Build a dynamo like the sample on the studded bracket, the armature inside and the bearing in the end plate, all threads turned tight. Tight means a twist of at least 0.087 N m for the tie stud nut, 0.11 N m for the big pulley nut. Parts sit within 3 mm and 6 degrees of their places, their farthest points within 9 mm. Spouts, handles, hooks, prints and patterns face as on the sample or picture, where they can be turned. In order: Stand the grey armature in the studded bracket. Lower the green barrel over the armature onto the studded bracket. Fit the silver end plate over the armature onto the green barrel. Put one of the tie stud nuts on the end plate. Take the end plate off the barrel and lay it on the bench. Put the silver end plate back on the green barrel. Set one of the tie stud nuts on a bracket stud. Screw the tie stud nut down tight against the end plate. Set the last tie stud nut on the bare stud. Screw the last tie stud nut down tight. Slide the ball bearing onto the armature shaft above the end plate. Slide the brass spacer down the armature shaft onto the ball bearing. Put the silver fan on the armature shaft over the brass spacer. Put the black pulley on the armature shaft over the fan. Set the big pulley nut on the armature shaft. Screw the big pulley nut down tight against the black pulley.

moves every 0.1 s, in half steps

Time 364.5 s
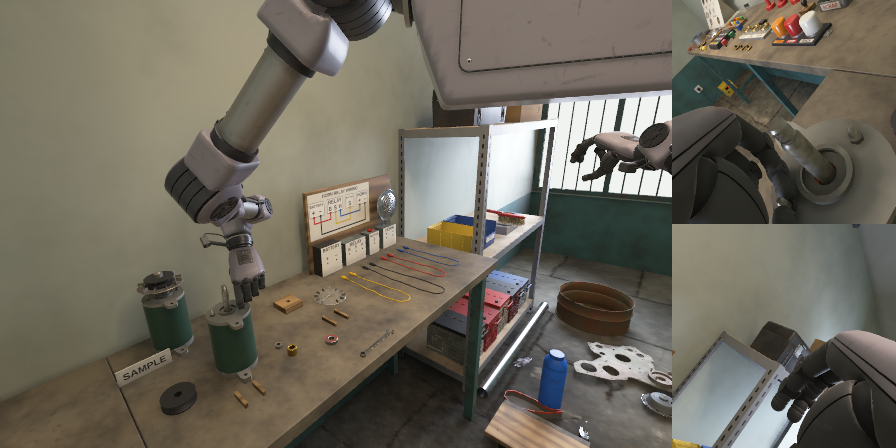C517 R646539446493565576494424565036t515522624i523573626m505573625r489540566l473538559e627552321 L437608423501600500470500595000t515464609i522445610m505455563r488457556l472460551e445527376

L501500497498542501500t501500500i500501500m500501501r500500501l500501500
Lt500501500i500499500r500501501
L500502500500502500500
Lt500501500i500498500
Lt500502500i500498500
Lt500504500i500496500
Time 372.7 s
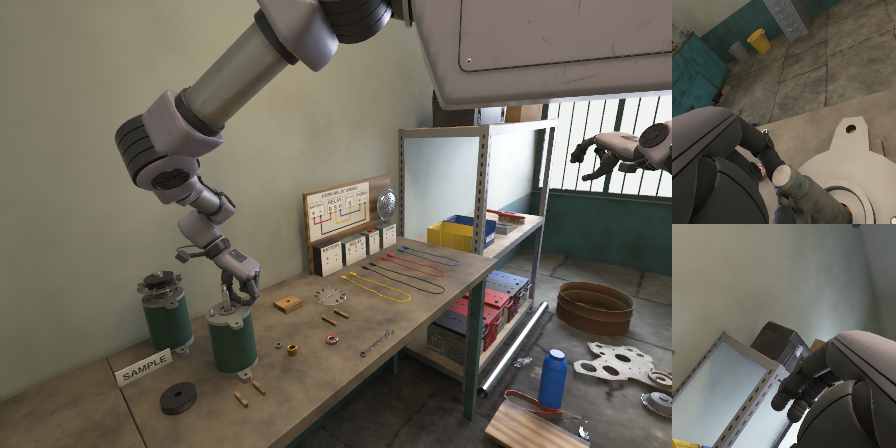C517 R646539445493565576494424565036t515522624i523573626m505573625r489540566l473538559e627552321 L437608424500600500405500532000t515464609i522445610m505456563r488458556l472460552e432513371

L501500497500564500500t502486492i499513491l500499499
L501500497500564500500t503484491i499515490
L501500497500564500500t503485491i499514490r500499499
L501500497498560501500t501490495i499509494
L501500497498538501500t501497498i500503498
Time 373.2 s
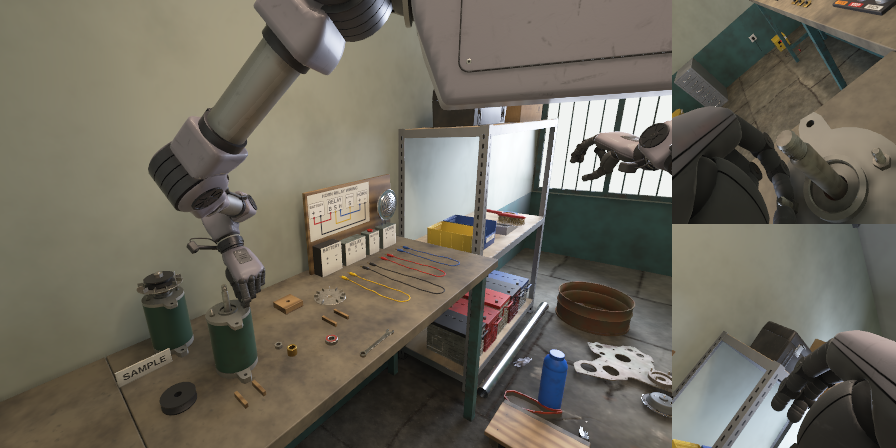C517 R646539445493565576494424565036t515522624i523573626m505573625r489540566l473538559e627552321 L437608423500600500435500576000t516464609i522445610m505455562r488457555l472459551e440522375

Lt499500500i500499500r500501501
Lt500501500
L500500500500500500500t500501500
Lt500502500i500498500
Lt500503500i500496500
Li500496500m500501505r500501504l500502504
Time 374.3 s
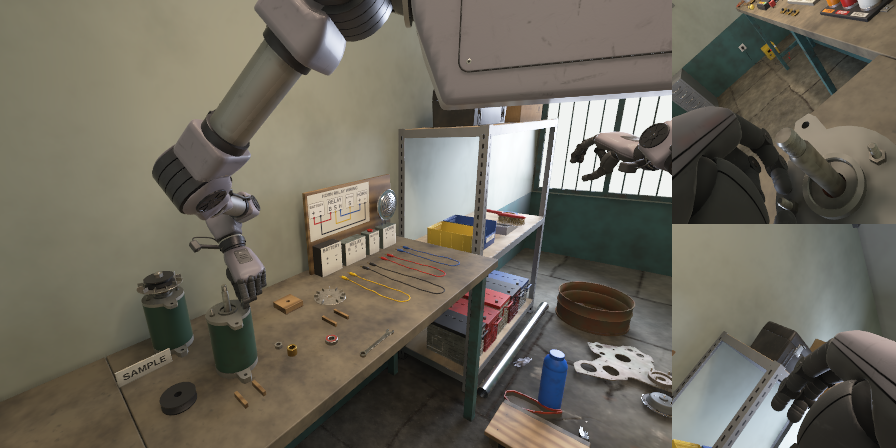C517 R646539445493565576494424565036t515522624i523573626m505573625r489540566l473538559e627552321 L437608423500600500437500578004t515467608i522440610m505456572r489460564l473462557e441523376

Lm500500502l500501502
hold
L500500500500498500500
L498502501500486500500
L498502501500474500500
L498500501500466500500
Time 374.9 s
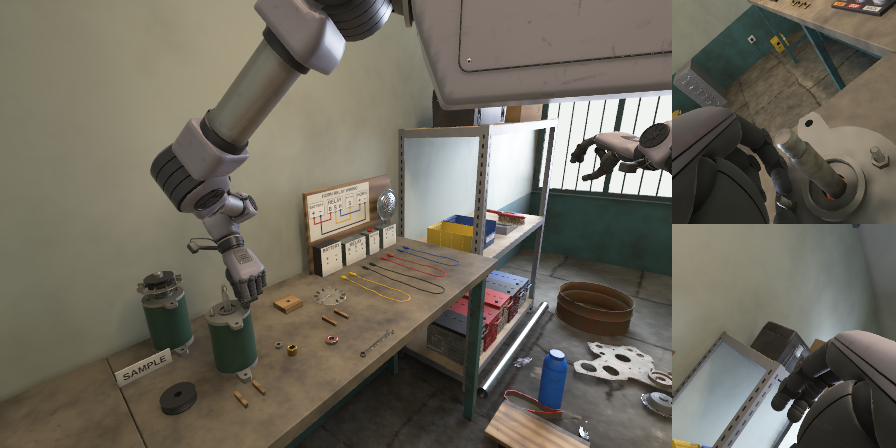C517 R646539445493565576494424565036t515522624i523573626m505573625r489540566l473538559e627552321 L437608423500600500430500572004t515467608i522440610m505456574r489460566l473463559e440522376

L501500502500466500500
L498500501500478500500
hold
L500500500
Lt500499500i500502499
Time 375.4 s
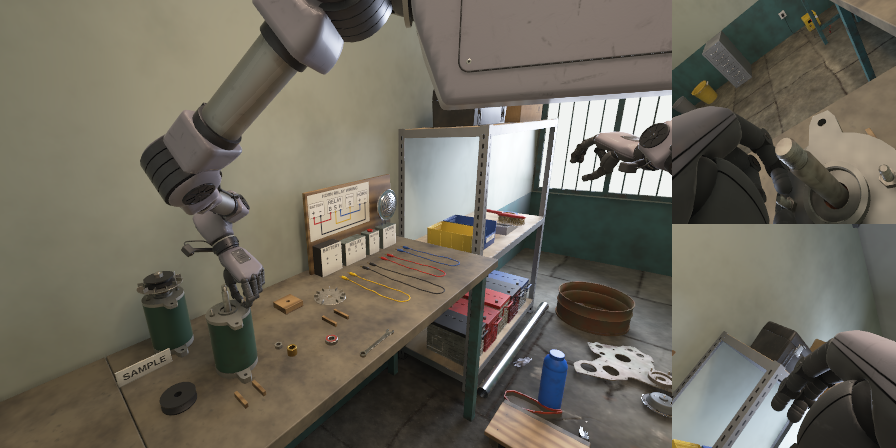C517 R646539445493565576494424565036t515522624i523573626m505573625r489540566l473538559e627552321 L437608424500600500420500560004t515467608i522440610m505456574r489460566l473463559e438520375

Lt500495500i499506499
hold
Li499505500
Lt500501500i500501500
Lt501493496i499507495m500500499r500500499l500500499
Lt503485492i499514490m500500497r500500497l500500497
Lt504480488i499519486
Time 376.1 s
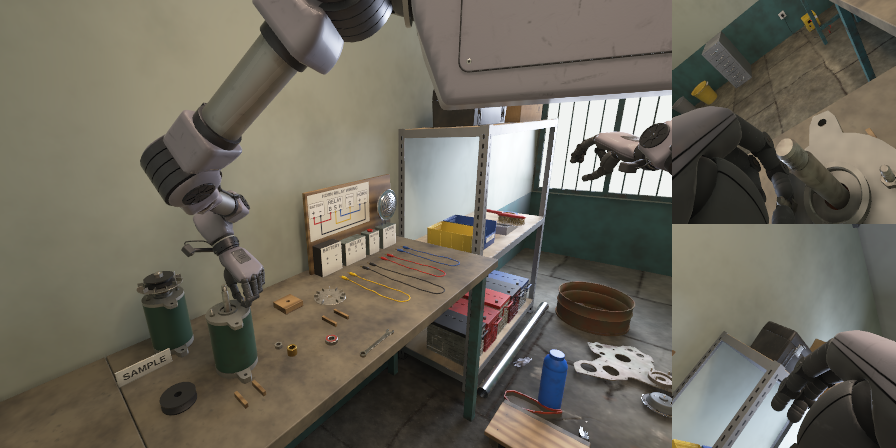C517 R646539445493565576494424565036t515522624i523573626m505573625r489540566l473538559e627552321 L437608424500600500420500560000t515464608i522445610m505456573r489460565l473463558e438520375

Lm500500497r500500497l500500497
L500500500t504479488i499520486m500500497r500500497l500500498
Lm500500497l500500498
Li499520485m500500497r500500497l500500498
hold
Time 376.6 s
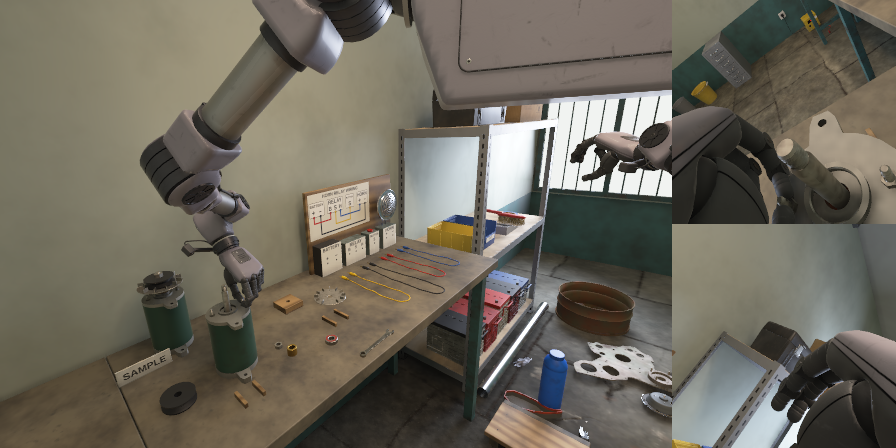C517 R646539445493565576494424565036t515522624i523573626m505573625r489540566l473538559e627552321 L437608424500600500420500560000t515463609i522445610m505456568r489460560l473463554e438520375

L500502500500502500500t504479487m500500497r500499497l500499498
L502502499500520500500
L501502497500540500500m500500497r500499498
L501502497500550500500r500499499l500499499
L501502497500554500500
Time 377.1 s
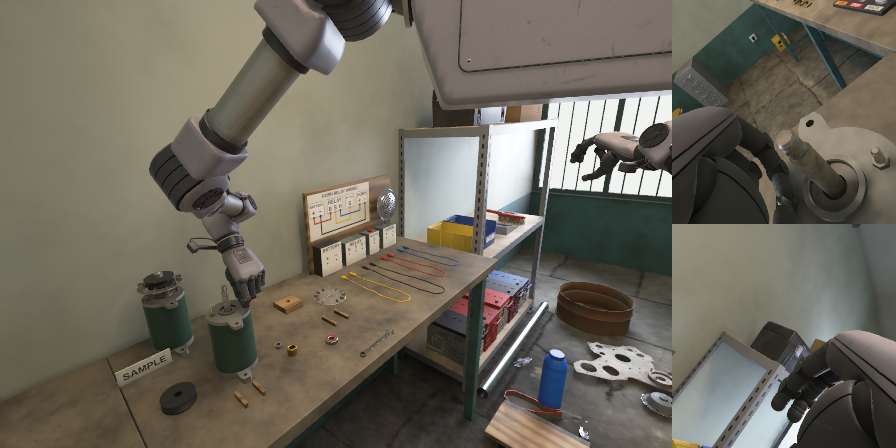C517 R646539446493565576494424565036t515522624i523573626m505573625r489540566l473538559e627552321 L437608423500600500435500576000t516464609i522445610m505456564r488459557l473461552e441523376

L501502497500554500500m500499499r500499499l500499499
L501502497500550500500t502484491i499516489
L499502498500532500500t500494497i499506497
Lt499500500i500499500m500501501r500501501l500501501
Lt500501500
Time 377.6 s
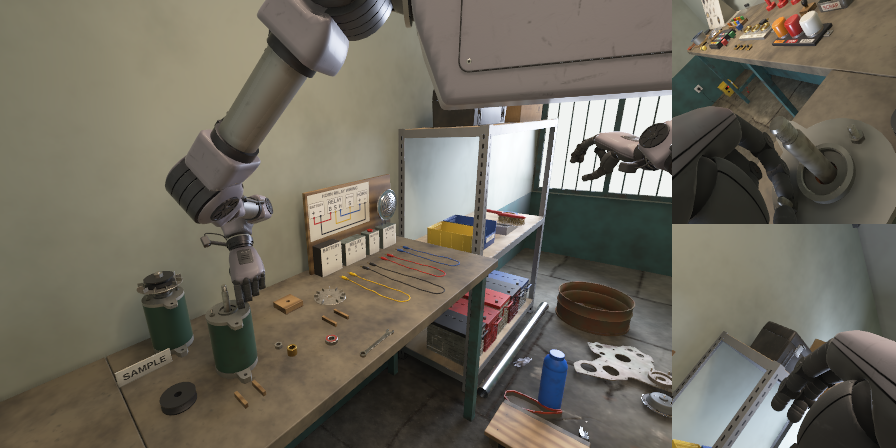C517 R646539445493565576494424565036t515522624i523573626m505573625r489540566l473538559e627552321 L437608423500600500463500593000t516464609i522445610m505455563r488458556l472461551e445527376

L500502500500502500500
L502500499t500502500i500498500
Lt500504500i500496500
hold
Lt500502500i500497500m500500503r500501503l500500502
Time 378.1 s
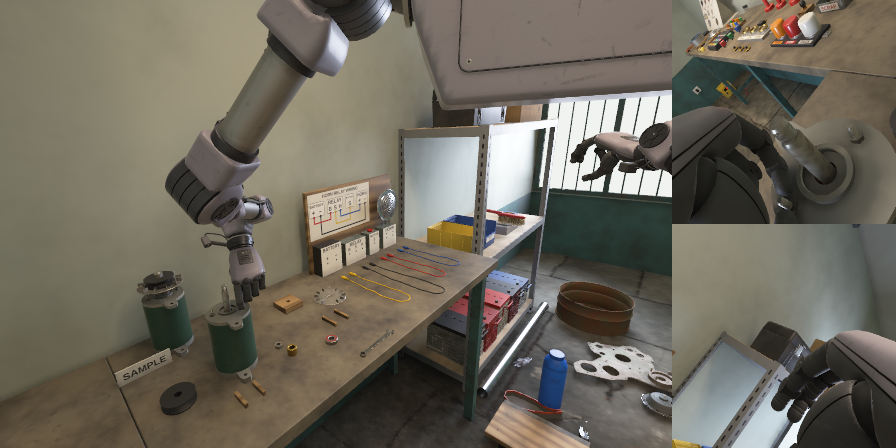C517 R646539445493565576494424565036t515522624i523573626m505573625r489540566l473538559e627552321 L437608423500600500464500593004t515468609i522441610m505456564r488459557l473462552e445528376

Lt500499500i500499500m500500506r500501505l500501504
Lm500500506r500501506l500501505
Lm500500506r500500505l500501504
Lm500500504r500500504l500500503
Lm500500503
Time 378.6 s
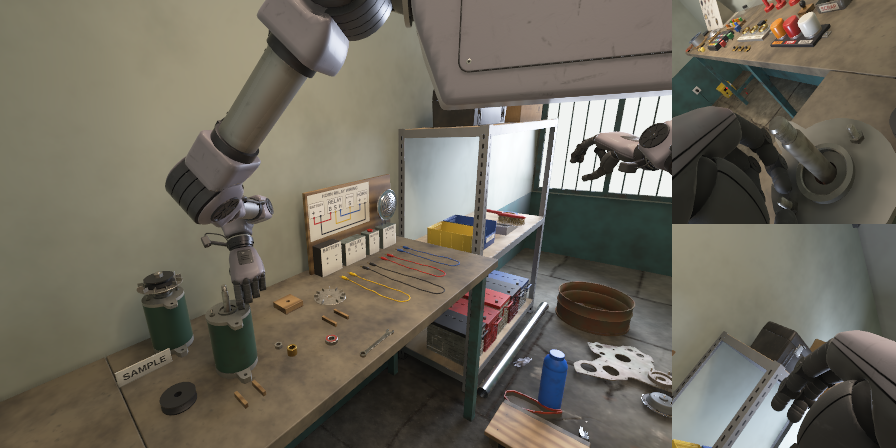C517 R646539445493565576494424565036t515522624i523573626m505573625r489540566l473538559e627552321 L437608423500600500464500593004t516467609i522440610m505457573r489460564l473463558e445527376

hold
L500500500500498500500l500500501
L498500501500488500500
L498500501498476501500
L498500501498470501500
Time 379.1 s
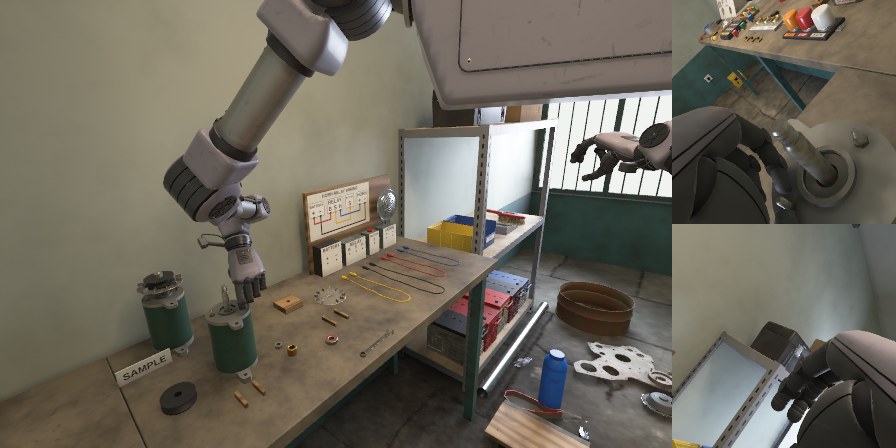C517 R646539445493565576494424565036t515522624i523573626m505573625r489540566l473538559e627552321 L437608423500600500454500589004t516467609i522440610m505456574r489460566l473463560e444527376

L500500500500470500500
L500500500500482500500
L500500500500492500500
hold
Lt500498500i500502500
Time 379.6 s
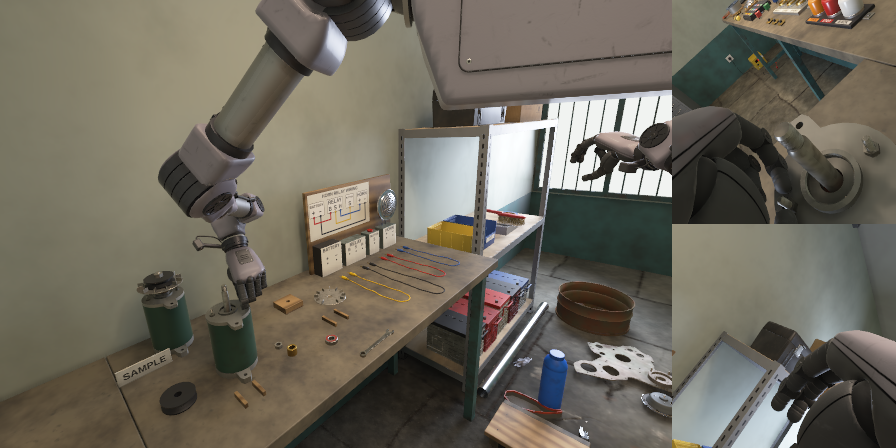C517 R646539445493565576494424565036t515522624i523573626m505573625r489540566l473538559e627552321 L437608423500600500444500583003t516467609i522440610m505456574r489460566l473463560e443525376

Lt500495500i500506500
hold
Lt500496499i500506499
Lt500501499i500501499
Lt501497497i500505497m500500499l500500499
Lm500500498r500500499l500500498
Lt501495498i500505497r500500498
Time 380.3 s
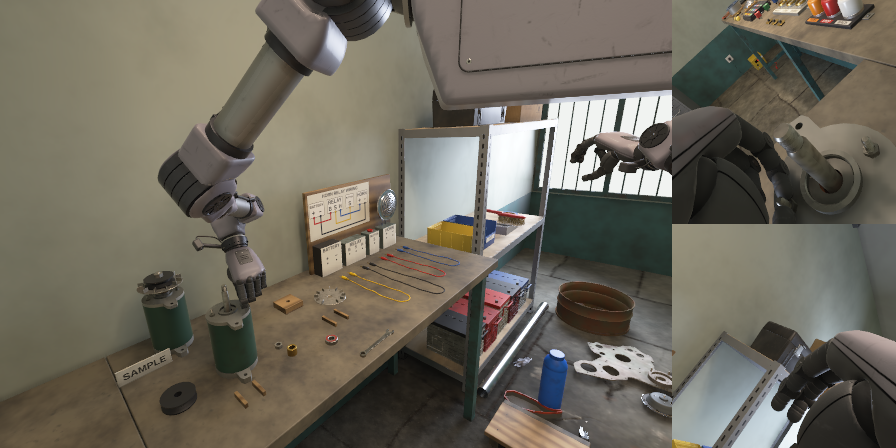C517 R646539445493565576494424565036t515522624i523573626m505573625r489540566l473538559e627552321 L437608423500600500444500583000t515464608i522445610m505456572r489460565l473462558e443525376

Lt501494498i500506497m500500498r500500497l500499498
Lt501493497m500500498
Li499507496m500500498r500499498l500499498
Lt501494498i500506497l500500499
Lt500498499i500502499m500500501r500500501l500501500
Lt500501500i500499500l500500501
Ll500500501
Lt500502500i500498500
Lt500502500i500497500
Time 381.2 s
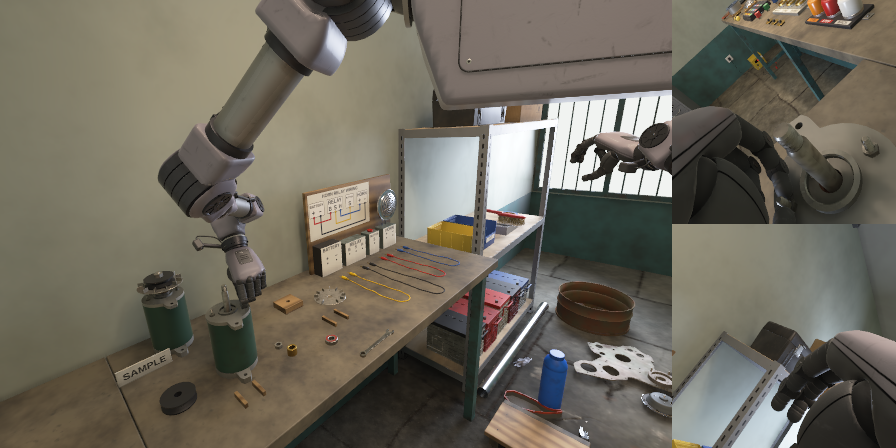C517 R646539445493565576494424565036t515522624i523573626m505573625r489540566l473538559e627552321 L437608423500600500444500583001t515466609i522444610m505456571r489459563l473462557e443525376

Lt500501500m500500502r500500501l500500501
Lr500500502l500501502
Lt500499500m500500502
Lr500500502
Lt501498500i500502500m500500501l500500501
Lt500495500i499505500
Li499505500
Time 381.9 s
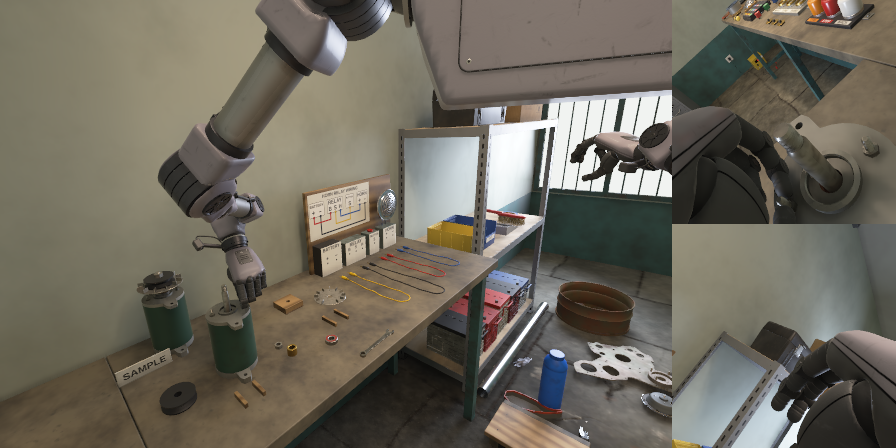C517 R646539445493565576494424565036t515522624i523573626m505573625r489540566l473538559e627552321 L437608423500600500444500583000t515464609i522444610m505456574r489460566l473463560e443525376

Lt500501500i500505500
Lt501497498i500505497
Lt502488493i499512492m500500497r500500497l500500498
Lt504480488i499517486
L500500500t504478487i499519485m500500497r500500497l500500497
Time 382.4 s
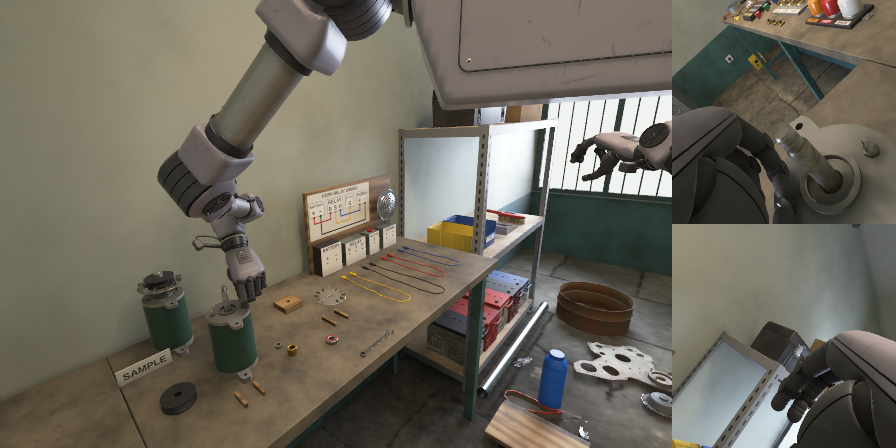C517 R646539445493565576494424565036t515522624i523573626m505573625r489540566l473538559e627552321 L437608423500600500444500583000t515464609i522445610m505456571r489459563l473463558e442525376

Lt504477487i498520485m500500497r500500497
Lm500500497l500500498
Lm500500497r500500497l500500498
Lt504478486i498520484m500500497r500500497l500500498
hold
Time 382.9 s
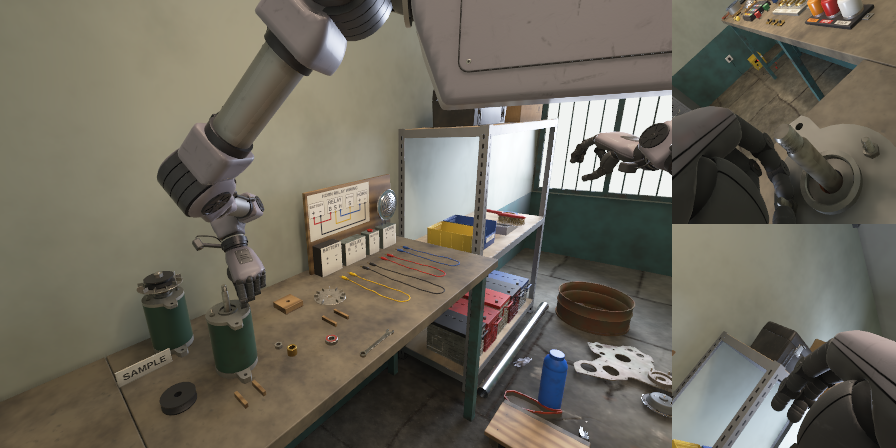C517 R646539445493565576494424565036t515522624i523573626m505573625r489540566l473538559e627552321 L437608423500600500444500583000t515464609i522445611m505456567r489459559l473463555e442525376

Lt503483490i499516488m500500498l500500499
Lt501494497i500506497m500500501r500500501
Lt500501500i500499500l500500501
L500502500
Lt500501500i500498500
Lt500502500
Lt500503500i500497500
hold
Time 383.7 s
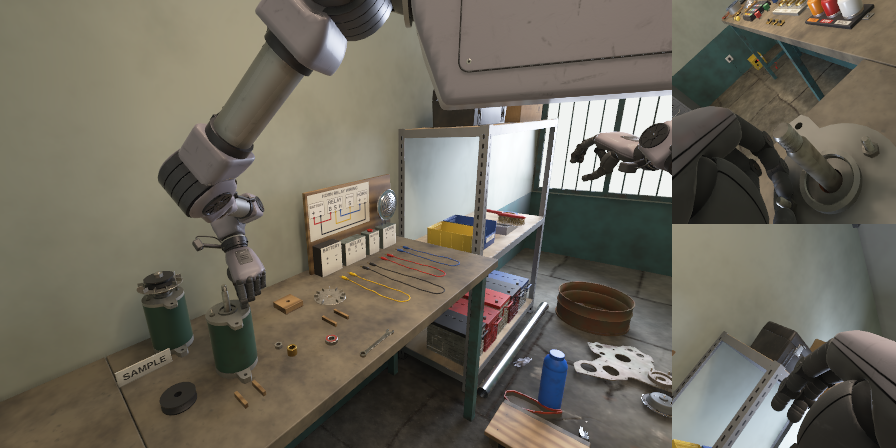C517 R646539445493565576494424565036t515522624i523573626m505573625r489540566l473538559e627552321 L437608423500600500444500583001t515466609i522443611m505456567r489459560l473463555e443525376

Lt500501500m500500503r500500503l500500502
Lt500499499i500499499m500500505r500501505l500500503
Li500500499m500500505l500500503
Lm500500504r500500503l500500502
Lt501498500i500502500r500500502l500500502
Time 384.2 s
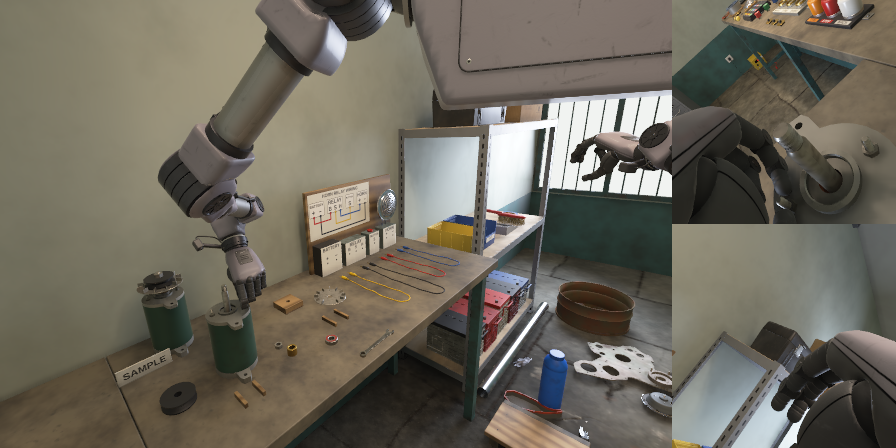C517 R646539445493565576494424565036t515522624i523573626m505573625r489540566l473538559e627552321 L437608423500600500444500583002t515466608i522441610m505457573r489460565l473463558e443525376

Lt500495500i499505500
Lr500500501
Lt500499500i499505500
Lt501498498i500504497
Lt502489494i499511492m500500498r500499498l500500498
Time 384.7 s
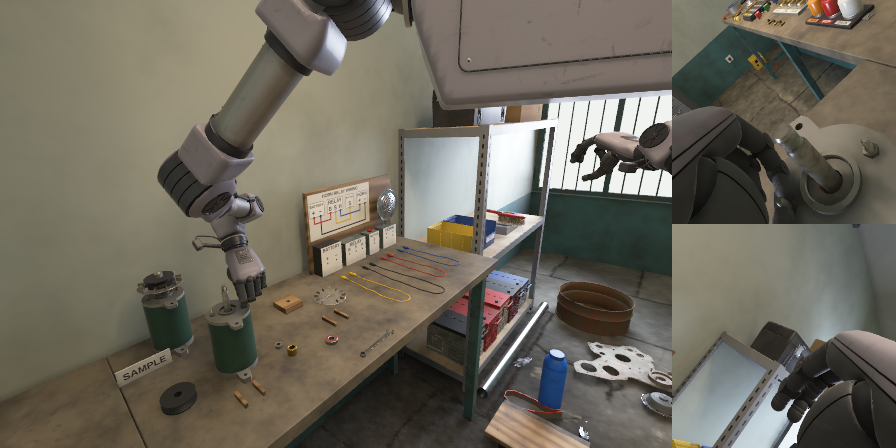C517 R646539445493565576494424565036t515522624i523573626m505573625r489540566l473538559e627552321 L437608423500600500444500583000t515465608i522445610m505457574r489460566l473463560e442525376

Lt504481489i499517487m500500497r500500497
Lt504479488i499519486m500500497r500500497l500500497
Lt504478487m500500497r500500497
Li499520485m500500497r500500497l500500498
Lm500500497r500500497l500500498
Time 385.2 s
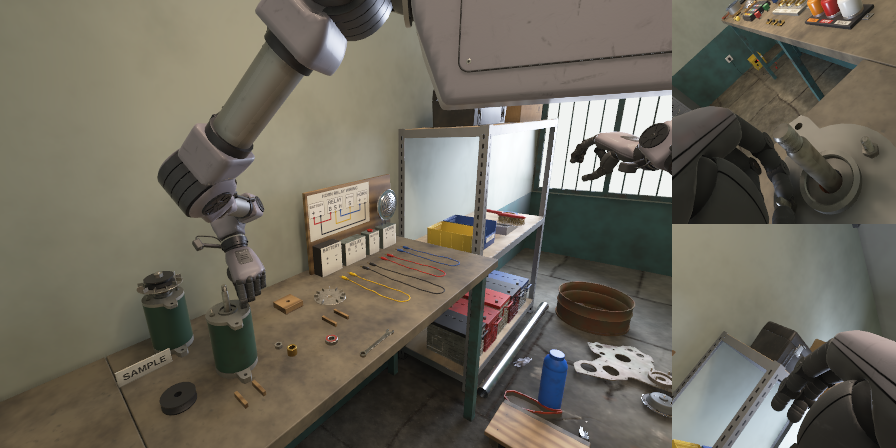C517 R646539445493565576494424565036t515522624i523573626m505573625r489540566l473538559e627552321 L437608423500600500444500583000t515464609i522445610m505456569r489460561l473463556e442525376

Lm500500497r500500497l500500498
hold
L500500500500504500500m500500497r500499497l500499498
L500500500500520500500
L499500498500538500500m500500497l500499498
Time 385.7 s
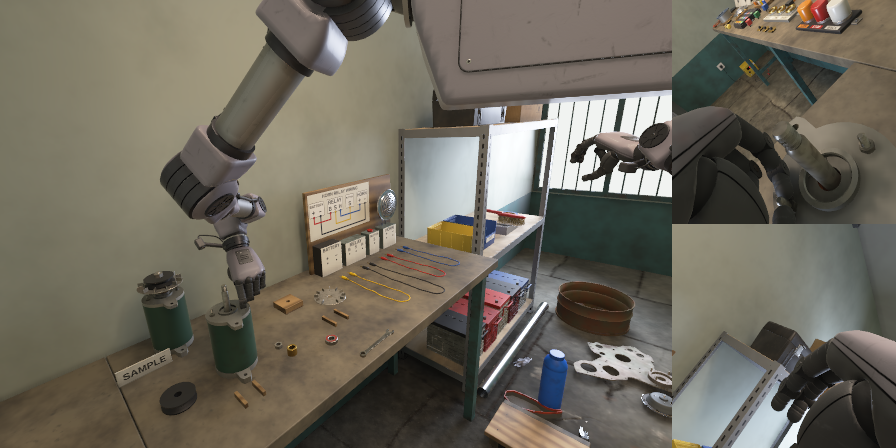C517 R646539445493565576494424565036t515522624i523573626m505573625r489540566l473538559e627552321 L437608423500600500452500588000t515464609i522445610m505456565r488459557l473462553e443526376

L501500497500548500500m500499498r500499499l500499498
L501502497500552500500
L499502498500552500500
L499502498500548500500t502483490i499516489r500499500l500499500
L499502498500532500500t500494497i499506497r500499500l500499500
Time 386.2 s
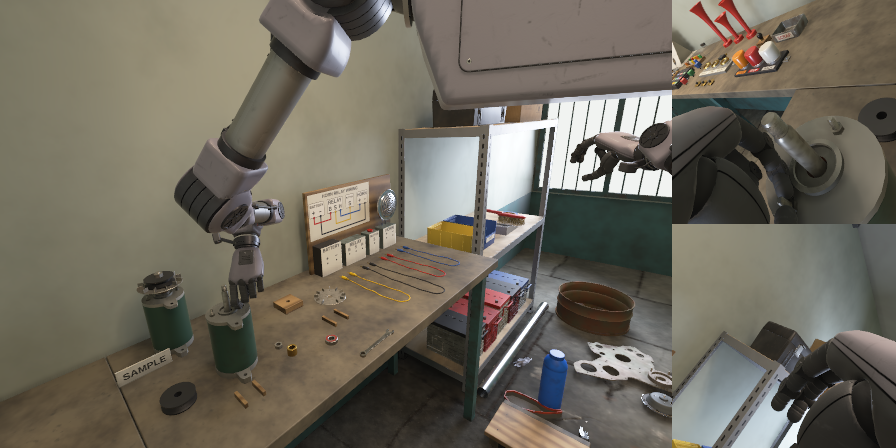C517 R646539445493565576494424565036t515522624i523573626m505573625r489540566l473538559e627552321 L437608423500600500493500600000t516464609i522445610m505455563r488457556l472460551e448531375

Lt499500500i500501500r500501500l500501500
Lt500501500i500499500r500501500l500501500
Lt500501500
Lt500502500i500498500
Lt500504500i500496500
Lt500503500i500495500
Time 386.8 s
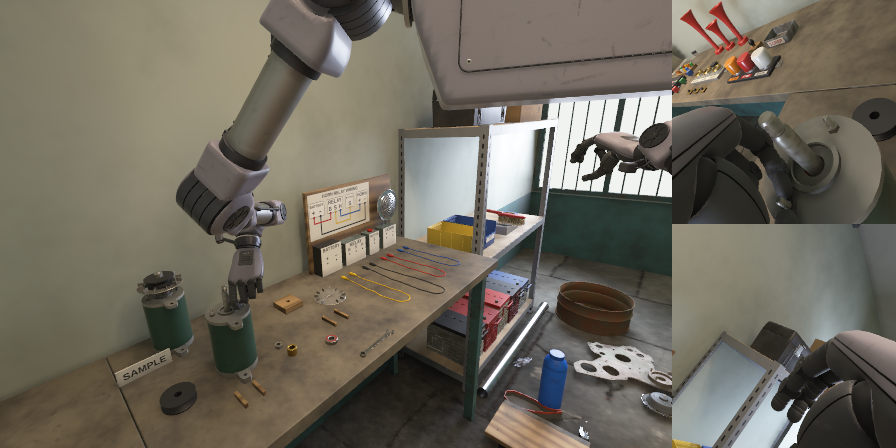C517 R646539445493565576494424565036t515522624i523573626m505573625r489540566l473538559e627552321 L437608423500600500495500600004t516468609i522443610m505455563r488458556l473461551e449532374

Lt500501500i500495501
Li500496501
hold
hold
L499500498
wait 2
L500496500t500501500i500498501
L500490500
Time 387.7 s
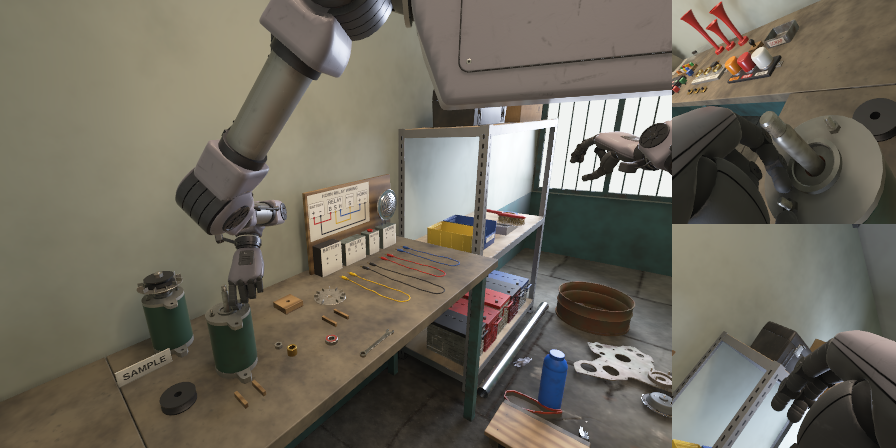C517 R646539445493565576494424565036t515522624i523573626m505573625r489540566l473538559e627552321 L437608423500600500495500600006t516468609i522438610m505455563r488458556l473461551e449531374

L500478500m500501501r500500501l500500501
L504466502i500501499m500501505r500501505l500501504
L511448507t500499499m500502507r500502506l500501505
L525440511500496500500t500501499i500500499m500501507r500502506l500501505
L543454509499488503500t500505500i501496500m500500506r500500505l500500504
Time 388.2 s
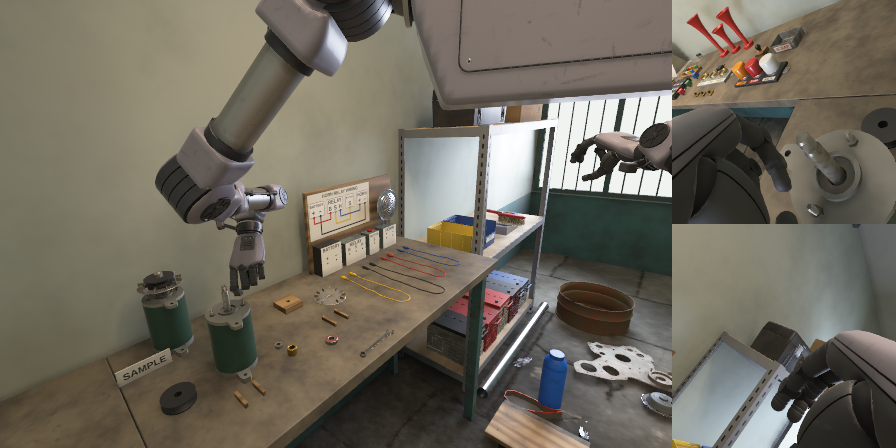C517 R646539445493565576494424565036t515522624i523573626m505573625r489540566l473538559e627552321 L439597424499600500494500600005t516469608i522438610m505458570r489460562l473462556e442525373

L560484503500478504500t500508500i501492500m500499504l500500503
L578526490502464508500t500510500i501490500
L586560481502454511500t500510500i501490500r500500501
L596580473500450512500
L605584472500450512500
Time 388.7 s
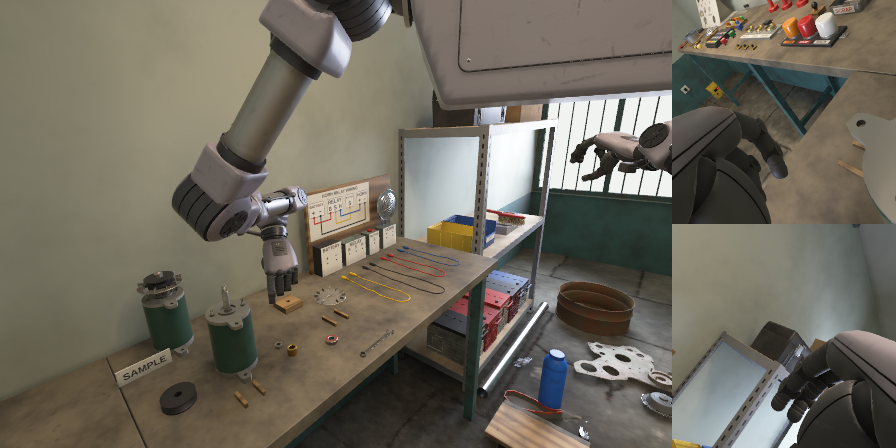C517 R646539445493565576494424565036t515522624i523573626m505573625r489540566l473538559e627552321 L458605421491600500463497593026t516482609i523425610m505457574r489460566l473462559e452535369

L607574473497452511500
L609566472496452509500
L615562470495452510500
L619558468494454509500
L622548470491456508500
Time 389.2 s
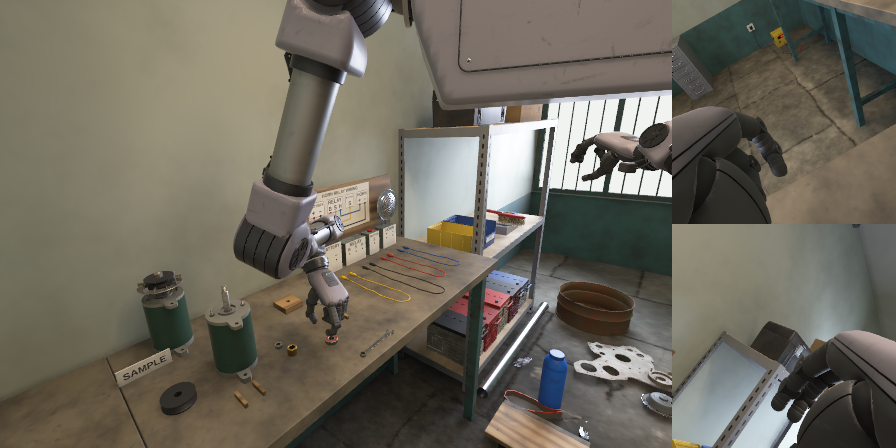C517 R646539445493565576494424565036t515522624i523573626m505573625r489540566l473538559e627552321 L487622413484598490428495569027t516483609i524424610m505457574r489460566l473462559e474548363

L621538471491458508500
L625530471491460508500
L624526469490460506500
L614520473489464504500
L599518478489470504500
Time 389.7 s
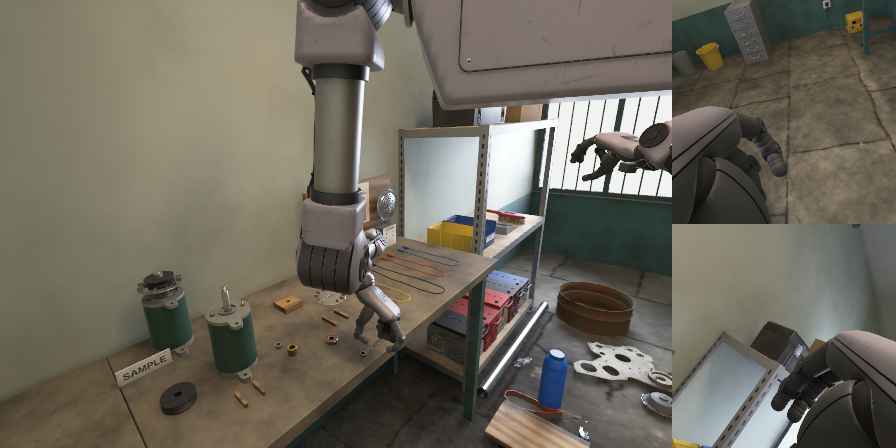C517 R646539445493565576494424565036t515522624i523573626m505573625r489540566l473538559e627552321 L518630405484595474409495540027t516483609i524424610m505457574r489460566l473462559e496553358

L572512484493478504500
L543508490497486502500
L519502496
hold
hold
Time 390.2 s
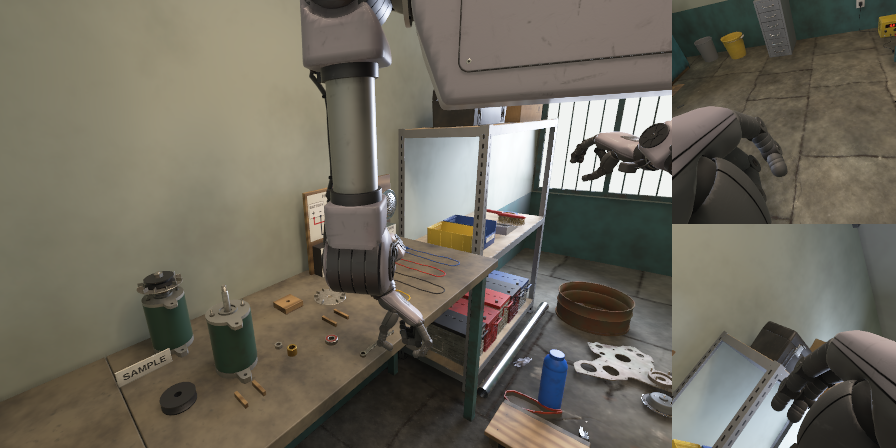C517 R646539445493565576494424565036t515522624i523573626m505573625r489540566l473538559e627552321 L529632402485594469405495530027t516483609i524424610m505457574r489460566l473462559e504553356

L500500500500500500500
hold
B503499505
B509498514
L499500503 B516496525
B523495536
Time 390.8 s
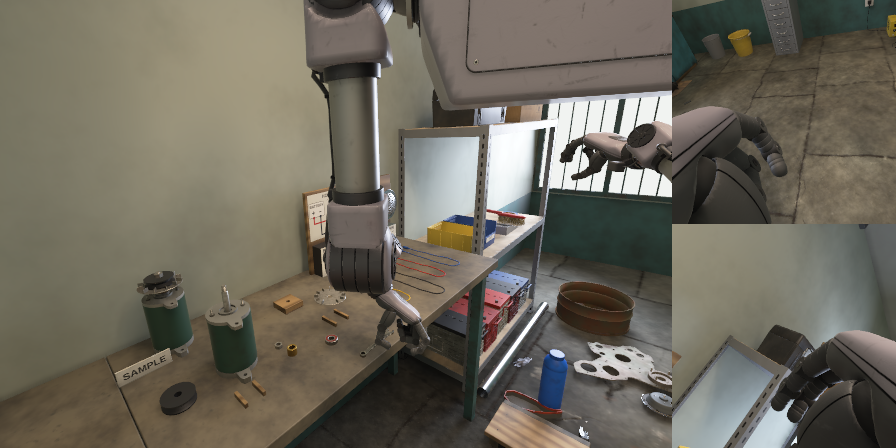C517 R643539453489565575491424564036t515522624i523573626m505573625r489540566l473538559e629552326 L528632405486594468403494525027t516483609i524424610m505457574r489460566l473462559e505553357

B529494546
B533493554
B538492562
B543491569
B547491574
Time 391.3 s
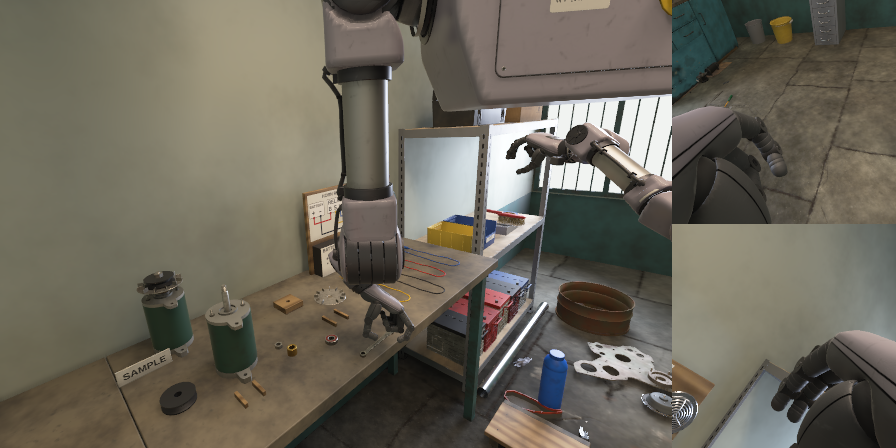C517 R624539487474565571477424561036t515522624i523573626m505573625r489540566l473538559e636552358 L521632415494594466400495504027t516483609i524424610m505457574r489460566l473462559e509553363

B550491579
B553491584
B553491585
B554490586
B553490584
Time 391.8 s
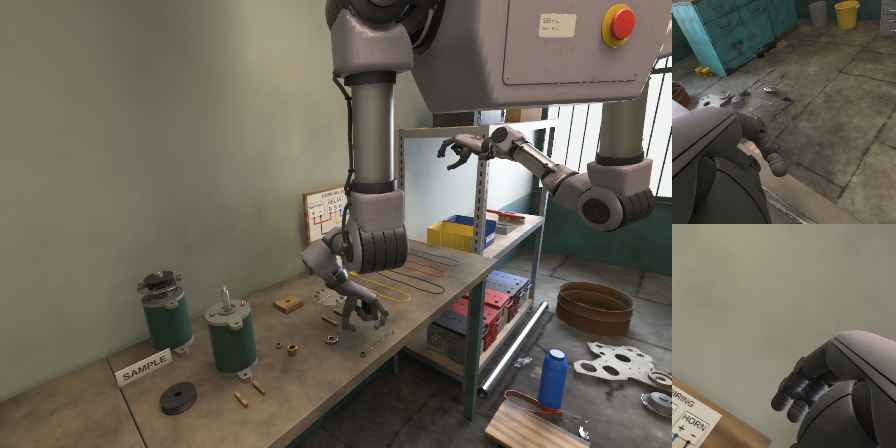C517 R585539526454565560460424551036t515522624i523573626m505573625r489540566l473538559e635552406 L509632427504594466404495474027t516483609i524424610m505457574r489460566l473462559e512553373

B551491581
B548492577
B545492573
B541492566
B538492561
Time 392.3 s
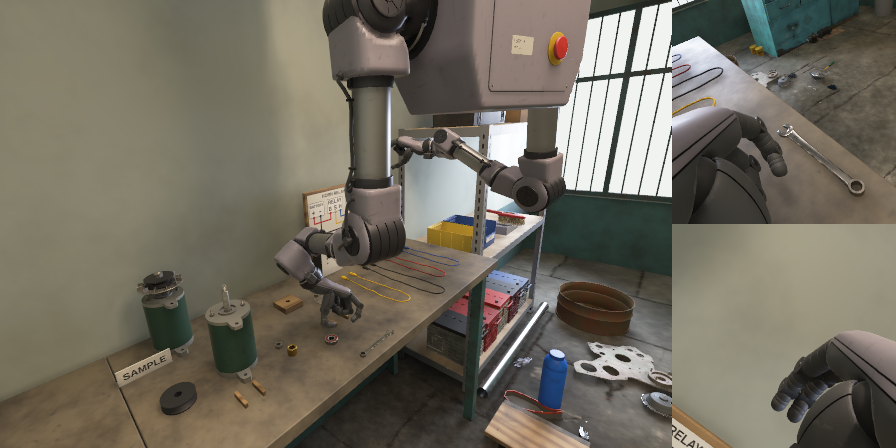C517 R542539549440565546448424539036t515522624i523573626m505573625r489540566l473538559e622552448 L495632434513594468414495450027t516483609i524424610m505457574r489460566l473462559e512553383

B532493552
B526494542
B520495532
B514497522
B507498512
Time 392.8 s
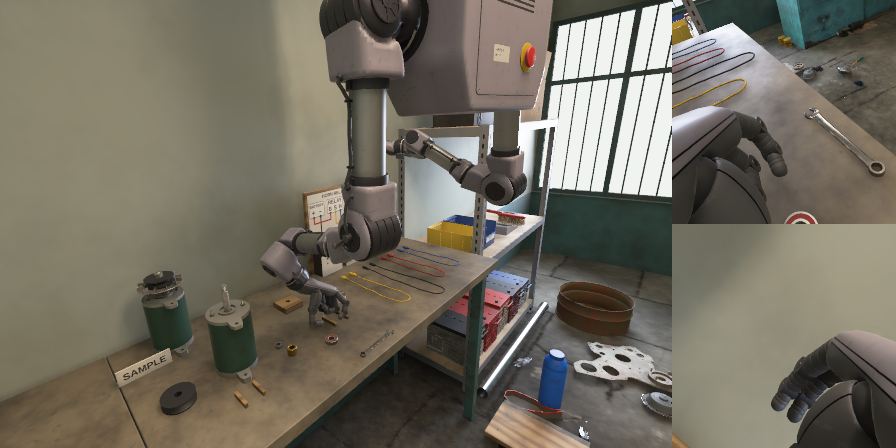C517 R520539556434565538444424532036t515522624i523573626m505573625r489540566l473538559e611552468 L487632436516594470420495440027t516483609i524424610m505457574r489460566l473462559e511553388

hold
hold
hold
hold
hold
L500502500
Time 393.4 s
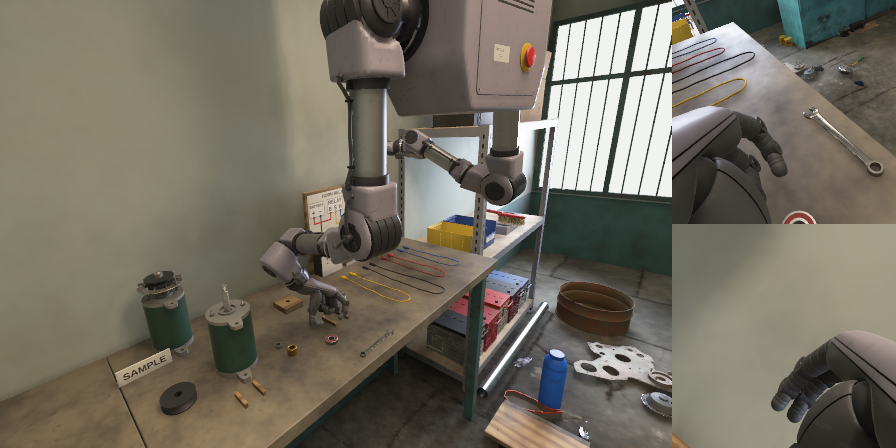C517 R520539556434565538444424532036t515522624i523573626m505573625r489540566l473538559e611552469 L488632436516594470421495440027t516483609i524424610m505457574r489460566l473462559e511553388

L498510501
L498522501
L497538502
L497552499500498500500
L497550502
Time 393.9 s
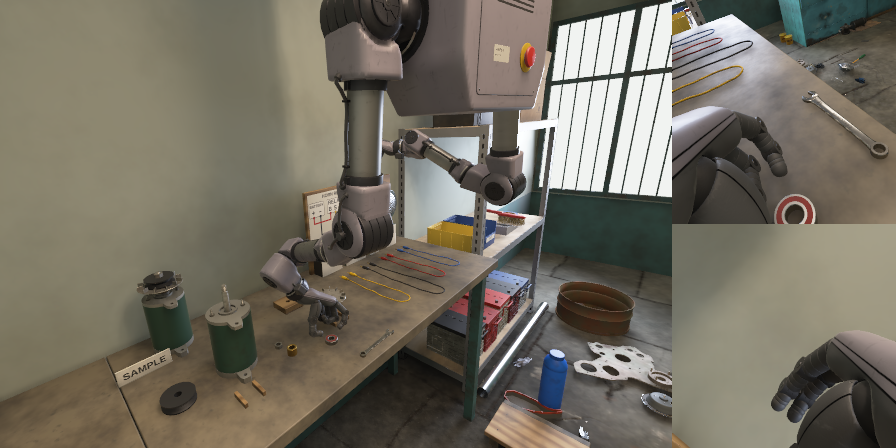C517 R520539556434565538444424532036t515522624i523573626m505573625r489540566l473538559e611552469 L487641436517594470421495439027t516483609i524424610m505457574r489460566l473462559e508553392

L500538500
L501524502
L500514500
hold
hold
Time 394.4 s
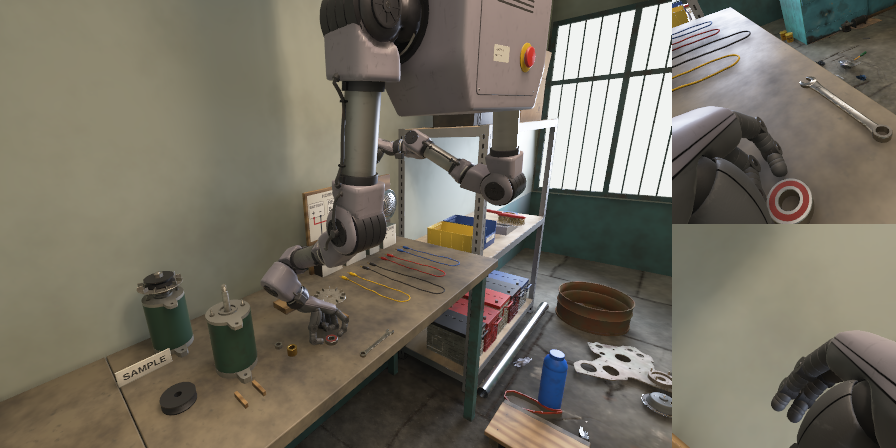C517 R520539556434565538444424532036t515522624i523573626m505573625r489540566l473538559e611552469 L487645436517594470421495439027t516483609i524424610m505457574r489460566l473462559e505553395

hold
Lt500495500i500504500
Lt500493500i500505500
Li500505500
Li500505500
Li500505500
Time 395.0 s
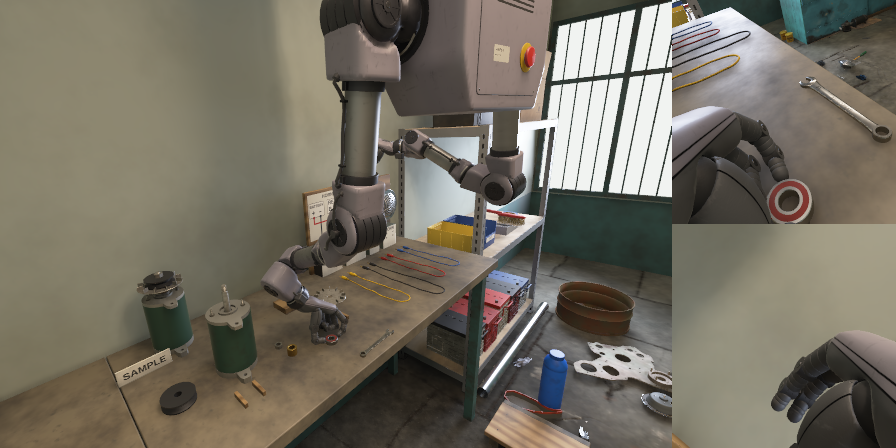C517 R520539556434565538444424532036t515522624i523573626m505573625r489540566l473538559e611552469 L487645436517594470421495439018t516476609i523430610m505457574r489460566l473462559e505553395

Lt500502500i500501500
Lt500498499i500504498m500500499r500500499l500500499
Lt501492497i500508496m500500497r500500497l500500497
Lt501489496i499511495
Lm500500497r500500497l500500498
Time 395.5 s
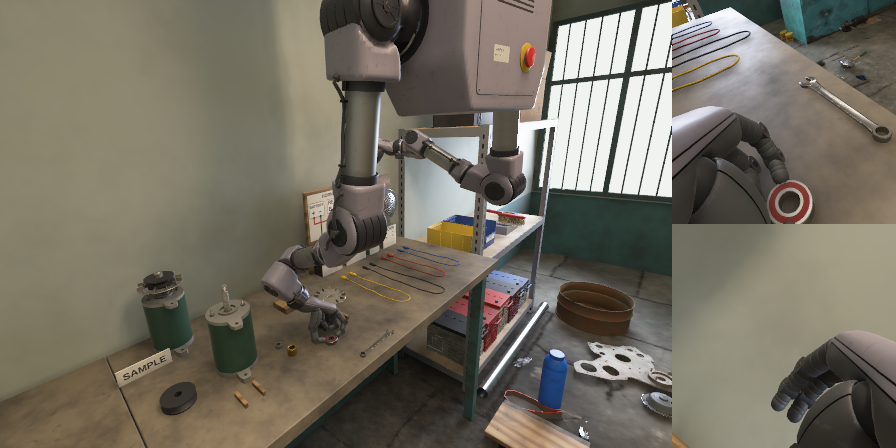C517 R520539556434565538444424532036t515522624i523573626m505573625r489540566l473538559e611552469 L487645436517594470421495439016t515476608i523433609m505456571r489460563l473462557e505553395

Lt501487496i499512495m500500497r500500497l500500498
Lm500500497l500500498
Lt502488496m500500497r500500497l500500498
Lm500500497l500499498
Lt502490497i499511496m500500497r500499497l500499498
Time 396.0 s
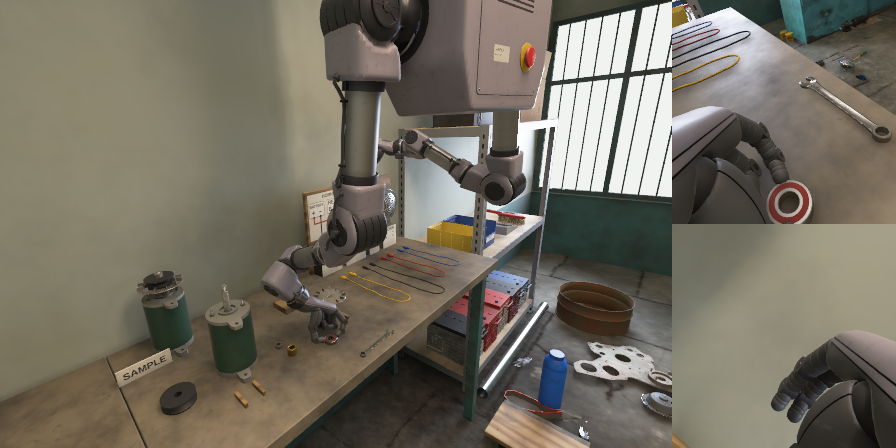C517 R520539556434565538444424532036t515522624i523573626m505573625r489540566l473538559e611552469 L487645436517594470421494439016t514476608i523433609m505456567r489460559l473462554e505553395

Lt502495498i499506498m500500497r500499497l500499498
L500498500m500500497l500499498
L500490500t502494498m500499498r500499499
L500478500r500498499l500499499
L495462499500498500500
